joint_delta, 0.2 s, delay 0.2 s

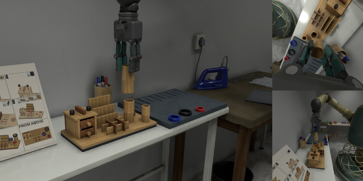R joints 124 13 65 102 -59 -70 -22, 648 130 203, 0 -1 -100, 99 14 0, 38. Torso joints 411. Camera 20 766 377, 65 -71 -28, -73 -68 2

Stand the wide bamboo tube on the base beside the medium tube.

R493490497495494511505491
